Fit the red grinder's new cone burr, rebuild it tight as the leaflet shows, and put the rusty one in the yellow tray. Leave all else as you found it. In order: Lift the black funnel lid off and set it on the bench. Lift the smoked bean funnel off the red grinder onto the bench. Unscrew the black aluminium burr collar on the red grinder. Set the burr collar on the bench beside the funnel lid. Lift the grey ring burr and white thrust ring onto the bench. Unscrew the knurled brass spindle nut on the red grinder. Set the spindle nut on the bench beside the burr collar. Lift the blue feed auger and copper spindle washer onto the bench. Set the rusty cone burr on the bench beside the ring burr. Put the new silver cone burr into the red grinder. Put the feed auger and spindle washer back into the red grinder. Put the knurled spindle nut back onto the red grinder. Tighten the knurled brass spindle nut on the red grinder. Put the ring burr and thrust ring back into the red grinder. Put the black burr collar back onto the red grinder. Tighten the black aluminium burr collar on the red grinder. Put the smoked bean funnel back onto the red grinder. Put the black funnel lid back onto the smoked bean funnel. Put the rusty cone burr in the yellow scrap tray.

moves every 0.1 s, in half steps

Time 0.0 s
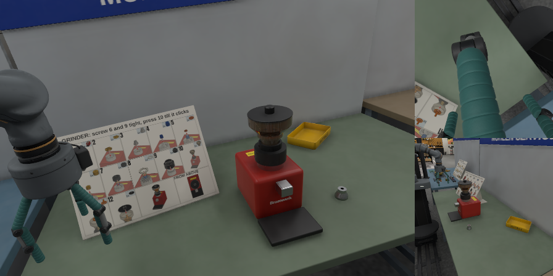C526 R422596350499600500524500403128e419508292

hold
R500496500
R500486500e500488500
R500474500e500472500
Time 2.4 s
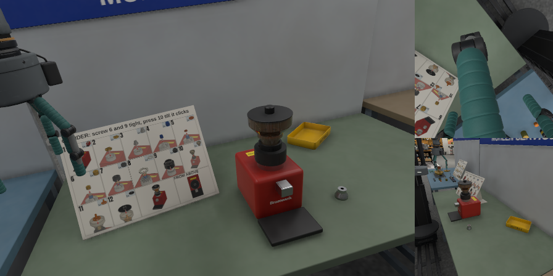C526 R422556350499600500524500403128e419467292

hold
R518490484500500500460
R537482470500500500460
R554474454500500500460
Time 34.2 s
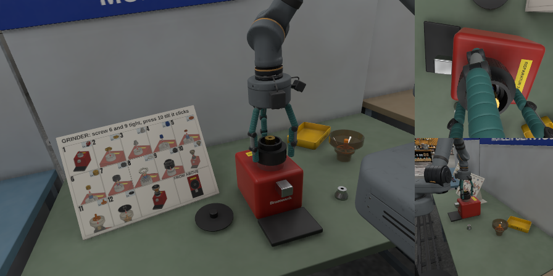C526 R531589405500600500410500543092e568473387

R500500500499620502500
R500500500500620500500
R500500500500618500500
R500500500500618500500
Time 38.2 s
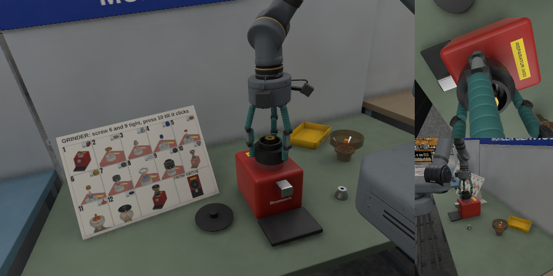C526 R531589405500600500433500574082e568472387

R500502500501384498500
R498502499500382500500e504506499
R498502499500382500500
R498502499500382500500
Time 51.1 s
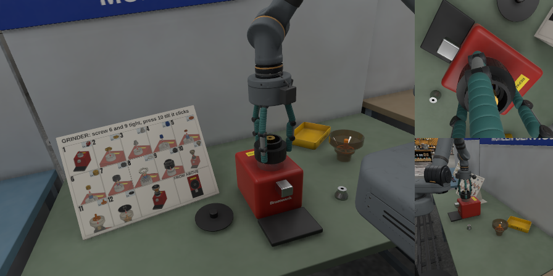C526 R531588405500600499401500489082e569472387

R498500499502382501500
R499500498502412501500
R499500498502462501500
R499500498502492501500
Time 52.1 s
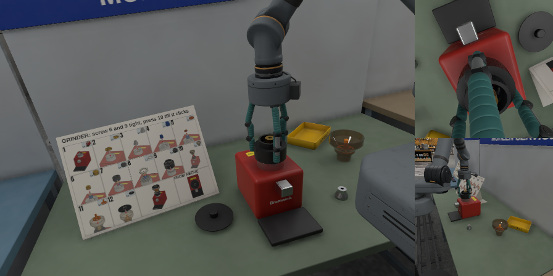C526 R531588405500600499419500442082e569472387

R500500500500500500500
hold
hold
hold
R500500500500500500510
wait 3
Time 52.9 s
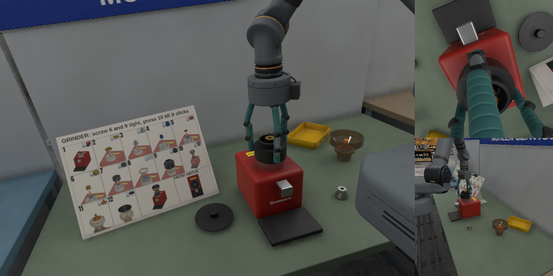C526 R531588405500600499419500442092e569472387

R500500500502516501500
R500500500502558501500
R499500498500598500500
R498500499500614500500
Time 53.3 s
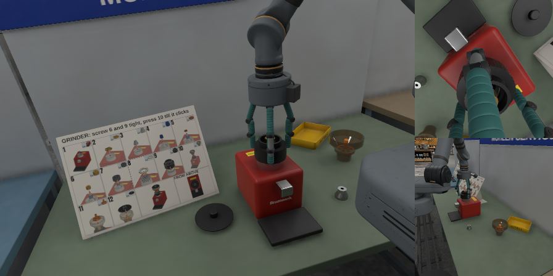C526 R531588405500600500402500478092e569472387

R500502500500616500500
R500500500500614500500
R500500500500616500500
R500500500500616500500
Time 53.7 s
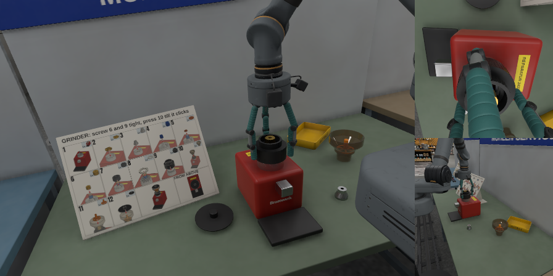C526 R531588405500600500421500561092e568472387

R500500500500614500500
R500500500502616501500
R501500498502616501500
R501500498499614502500
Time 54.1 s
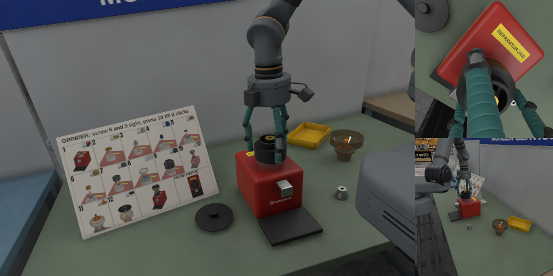C526 R531588405500600500485500599092e568472387

R500500500499616502500
R499500502500616500500
R500500500500616500500e502504501
R498500499500616500500
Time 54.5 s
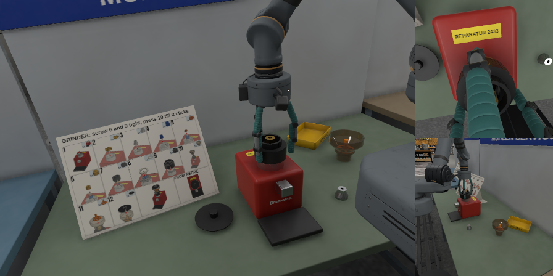C526 R531588405500600500574500567092e568472387

R500500500500614500500
R500500500500614500500
R500500500502616501500
R500500500502616501500
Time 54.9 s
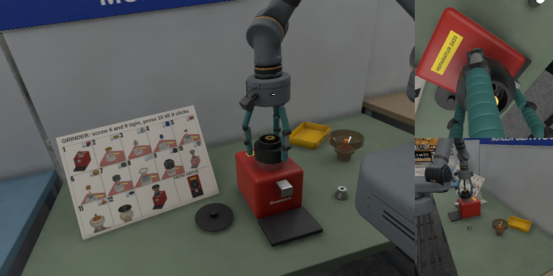C526 R531588405500600500600500497092e567471387

R500500500502616501500
R500500500500614500500
R500500500499614502500
R500500500500616500500
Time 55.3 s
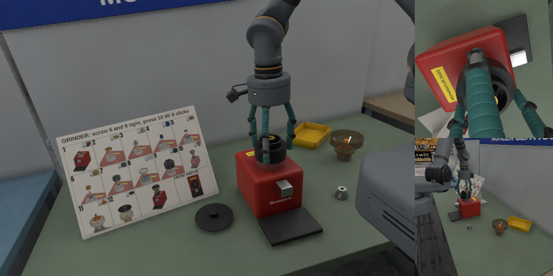C526 R531588405500600500562500422092e567471387

R501500498500602500482
R500500500502558501500
hold
hold
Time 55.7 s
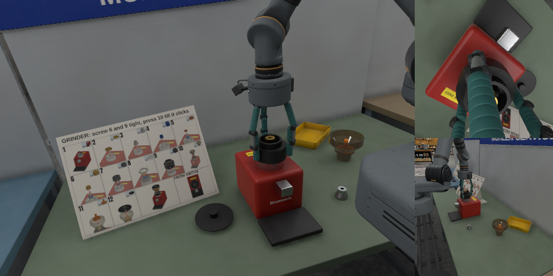C526 R531588405500600500507500400083e567470387

hold
hold
hold
hold
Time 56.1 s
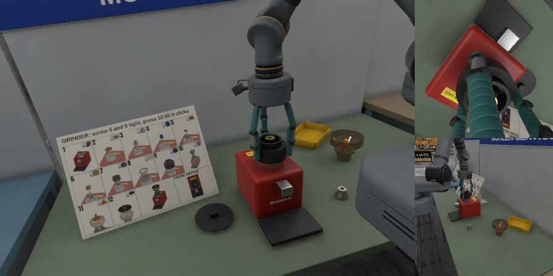C526 R531588405500600500508500400082e567470387

hold
hold
R500500500500452500500
R500498500500402500500
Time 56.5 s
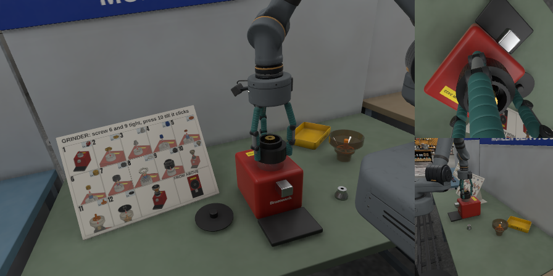C526 R531588405500600500522500402082e567470387

R500498500500384500500
R500498500501386498500
R500498500501384498500
R500498500501384498500
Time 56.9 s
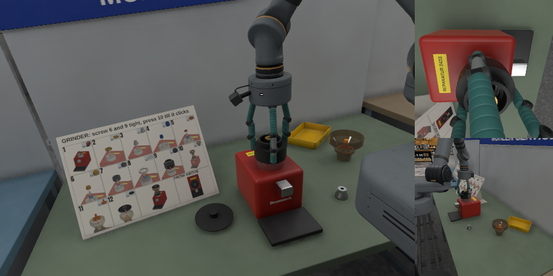C526 R531588405499600500589501455082e567471387

R500496500501386498500
R500496500501386498500e509506498
R498496499501384498500
R498496499501384498500
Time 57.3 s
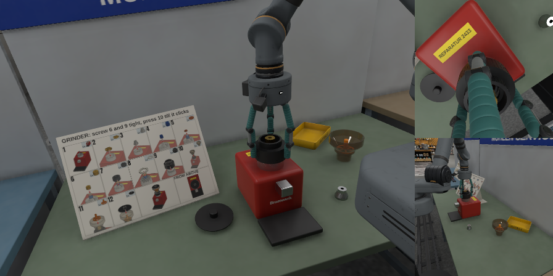C526 R531588405499600499592501539082e569472387

R498496499501384498500
R498496499501386498500
R498494499502386499500
R499494498502384499500
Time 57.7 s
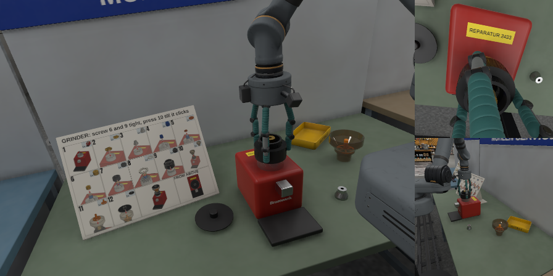C526 R531588405500600499530501595082e569472387

R499494498502384499500
R499494498502386501500
R499494498502384501500
R499494498502386501500
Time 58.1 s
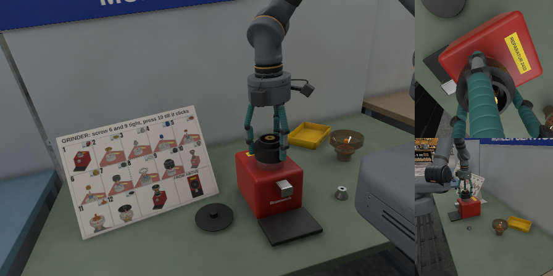C526 R531588405500600499446501584082e568472387

R501492498502384501500
R501492498502384501500
R501492498500386500500
R501492498500386500500
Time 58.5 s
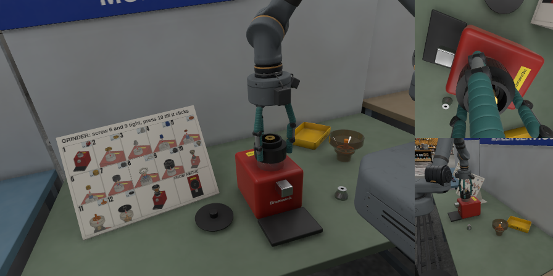C526 R531588405500600500401500512082e568472387

R501492498500384500500
R501492498500392500500
R500496500500434500500
hold
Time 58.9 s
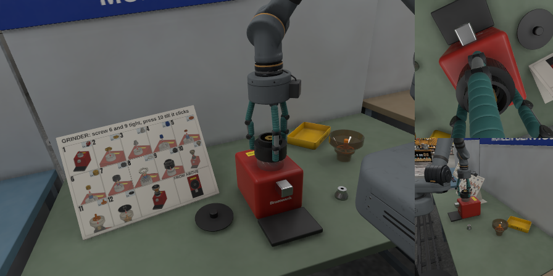C526 R531587405500600500416500445082e569471387

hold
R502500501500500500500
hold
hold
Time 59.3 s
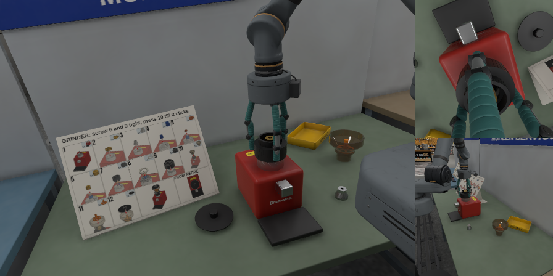C526 R531587405500600500419500442082e569471387

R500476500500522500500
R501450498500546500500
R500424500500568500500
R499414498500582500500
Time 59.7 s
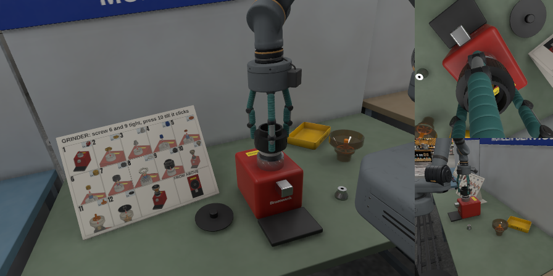C526 R531577405499600500405499470084e574468384

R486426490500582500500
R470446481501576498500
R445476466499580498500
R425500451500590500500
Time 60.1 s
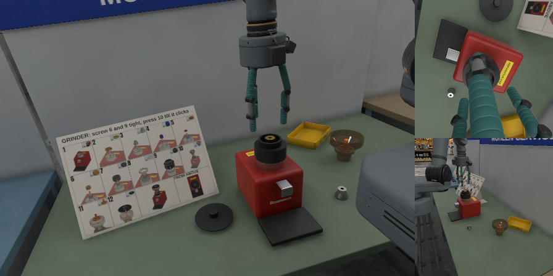C526 R525565401499600500405499531075e574465380

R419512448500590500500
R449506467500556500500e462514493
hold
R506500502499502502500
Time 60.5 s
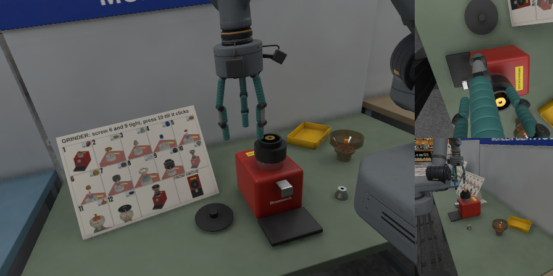C526 R513566393501600500426500567074e565467378

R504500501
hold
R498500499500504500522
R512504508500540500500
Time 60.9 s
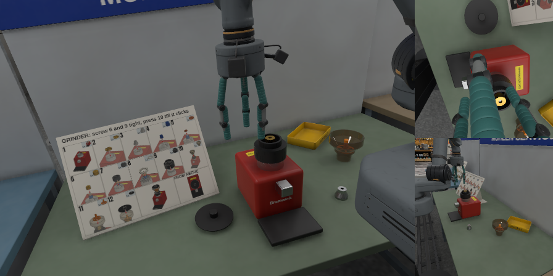C526 R514566393500600500427500568074e565467378

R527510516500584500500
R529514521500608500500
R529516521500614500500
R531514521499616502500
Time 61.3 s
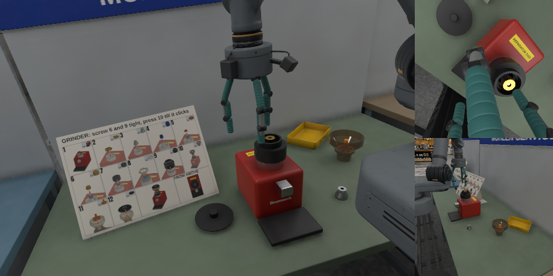C526 R520569397501600500492500600096e568467380

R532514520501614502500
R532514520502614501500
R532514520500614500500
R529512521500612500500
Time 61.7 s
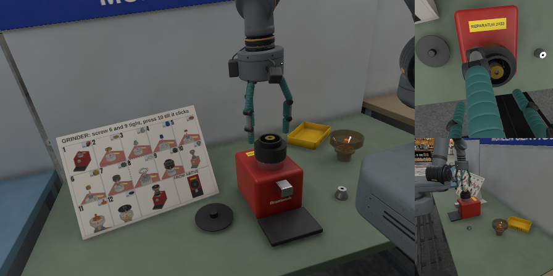C526 R527572402500600500571500570096e572466382

R527512520500606500500
R519508512500572500500
R507504504502528501500
hold
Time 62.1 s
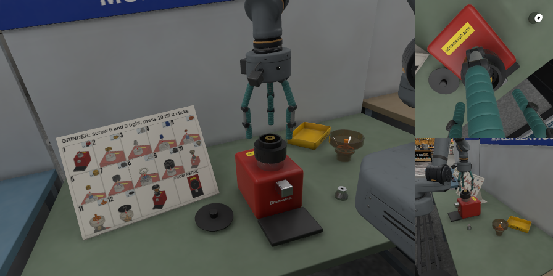C526 R531574405500600500597500523096e573466383

hold
R500530500
R500558500
R500562500
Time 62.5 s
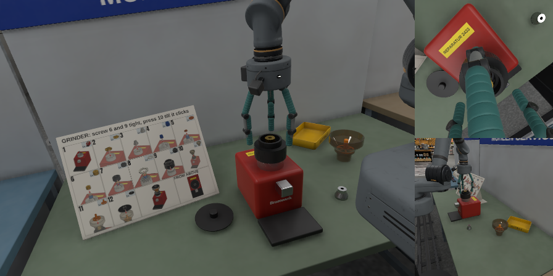C526 R531580405500600500597500524096e570468385

R500550500
R500526500
hold
R500500500
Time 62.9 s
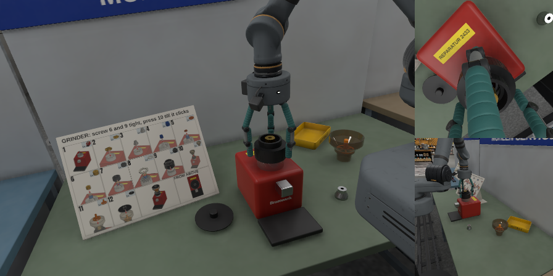C526 R531587405500600500597500524096e567470387

R500500500500500500476
hold
R500500500
hold
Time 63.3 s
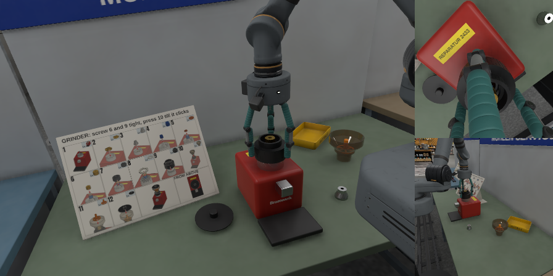C526 R531587405500600500597500524085e567470387

hold
hold
hold
hold
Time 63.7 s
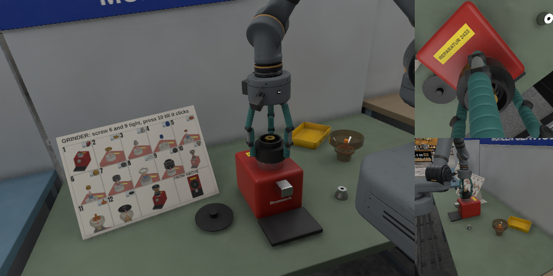C526 R531587405500600500597500524083e567470386

hold
hold
R498476499
R498450499
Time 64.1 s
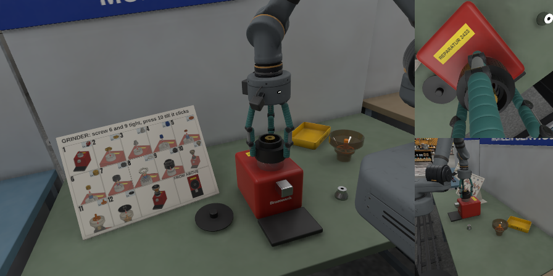C526 R531587405500600500597500524082e567470386

R498410499
R497378497
R506496493500500500500
hold
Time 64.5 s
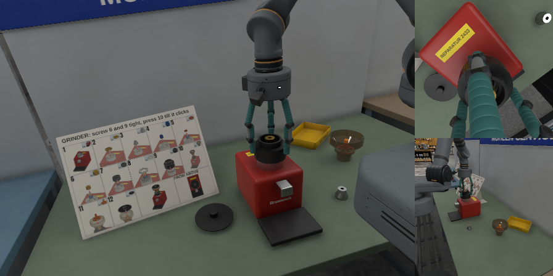C526 R531585405500600500597500524082e569469386

hold
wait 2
R506498495
R506500495
R503500497
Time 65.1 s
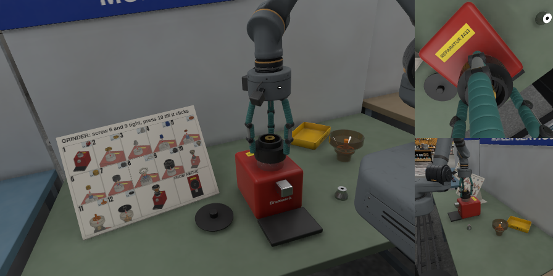C526 R531585405499600500597501524082e569469386

R501500498500500500500
hold
hold
hold
R500500500
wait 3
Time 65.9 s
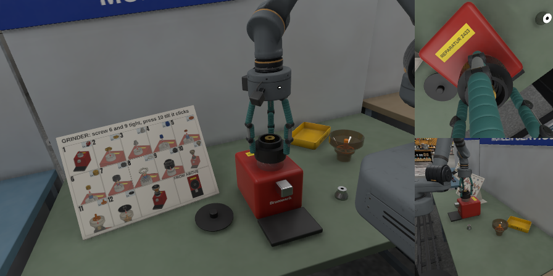C526 R531585405500600500597501524082e568469386

R500500500500500500510
R501500498500500500509
R502500499500508500500
R502502499500548500500
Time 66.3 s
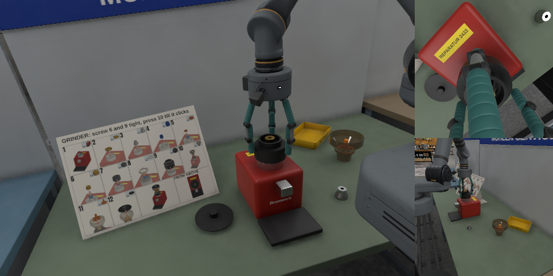C526 R531585405500600500598500518091e568469386

R502504501500592500500
R500504500500614500500
R500504500500618500500
R500506500500616500500
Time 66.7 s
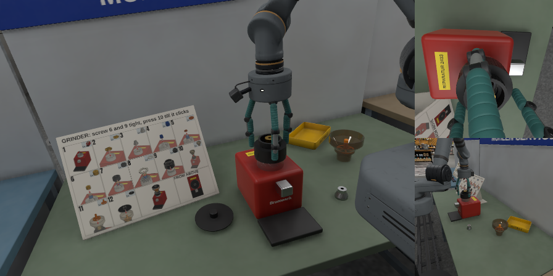C526 R531586405500600500579500438091e567469386

R500506500501616498500
R500504500501616498500
R500504500500616500500
R500504500502616501500
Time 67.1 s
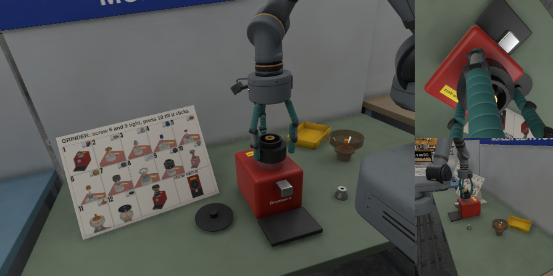C526 R531587405500600499502499400091e565469386

R500504500502608501483
R501502498500566500500
R500500500500524500500
hold
